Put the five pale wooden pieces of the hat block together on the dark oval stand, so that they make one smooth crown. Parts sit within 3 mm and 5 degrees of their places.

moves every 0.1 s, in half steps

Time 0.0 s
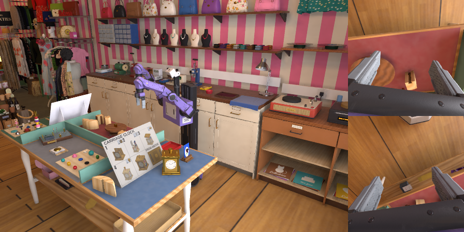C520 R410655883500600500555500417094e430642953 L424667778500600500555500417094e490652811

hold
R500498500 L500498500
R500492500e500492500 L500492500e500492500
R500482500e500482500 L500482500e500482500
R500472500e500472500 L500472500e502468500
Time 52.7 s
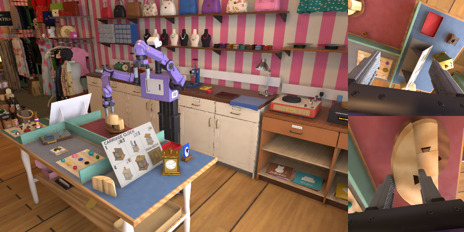C520 R357682768500600500564500577047e342603847 L440589707500600500586500449094e485575766

R500564502
R500550502
R500534500
R500518502
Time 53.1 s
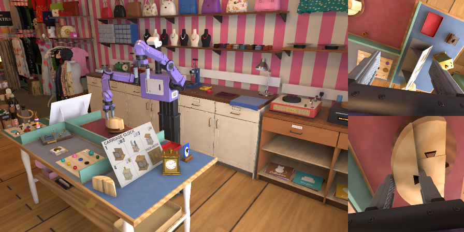C520 R357690768500600500564500577047e341608846 L440589707500600500586500449094e485575766

R502508500500500500518
hold
hold
R500500502
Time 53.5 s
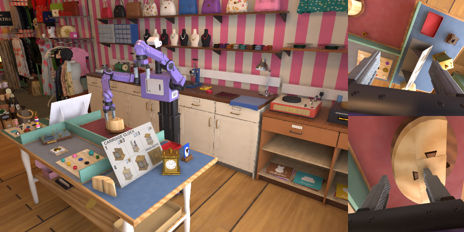C520 R357691768500600500564500577065e341608845 L440589707500600500586500449094e485575766

hold
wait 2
R500490500
R500476502
R499448506500492500500
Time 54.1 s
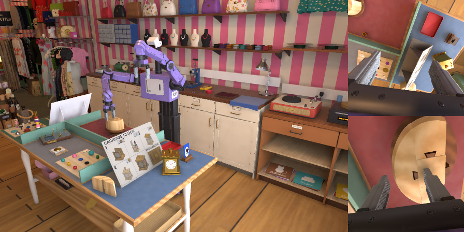C520 R357690768500600500564500577065e341608846 L440589707500600500586500449094e485575766

R497426514500482500500
R493408533500460500500e489476551
R489406551500440500503e484484568
R484416564500424500500e480496580
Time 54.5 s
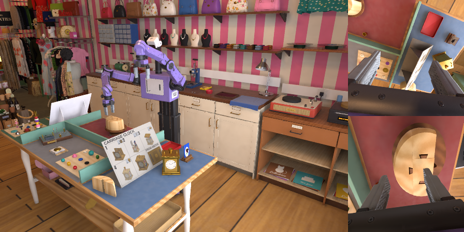C520 R356677772500600500549501587066e340604853 L440589707500600500586500449094e485574766

R481432572500416500500e482504580
R481442572502412500500e483512578
R481448572502412500500
R483450572502412500500
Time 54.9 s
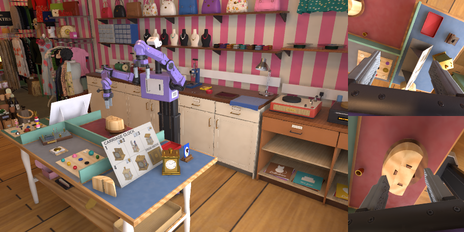C520 R354668782500600499510501599068e337605866 L440589707500600500586500449094e485575766

R485452572502414500500
R486456566502422500500
R487462555502432500500
R490472541502450500500
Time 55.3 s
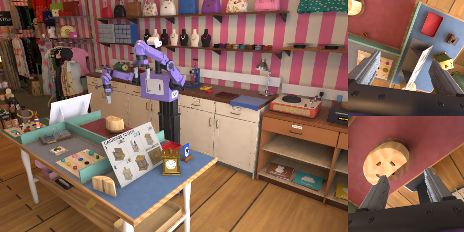C520 R351660793500600499464501593068e336608877 L440589707500600500586500449094e485575766

R493482527500466500500
R495490515500482500500
hold
hold
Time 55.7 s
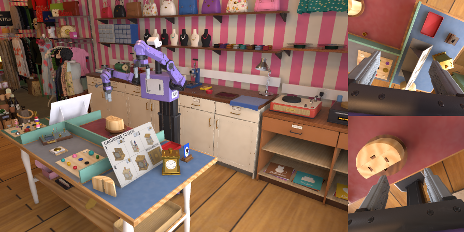C520 R350657798500600499447501585068e336609881 L440589707500600500586500449094e485575766

hold
B500500501
B498500507
B494500518
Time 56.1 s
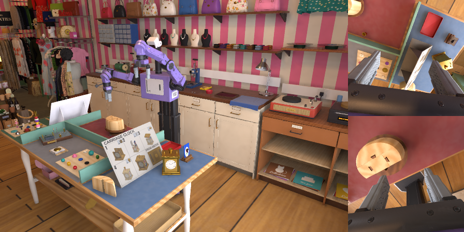C520 R350657797500600499446501584068e336609880 L442589707500600500587500450094e485575766

B489500531
R506498501 L508498501 B484499544
R508496501500498502500 B480499555
B476499565
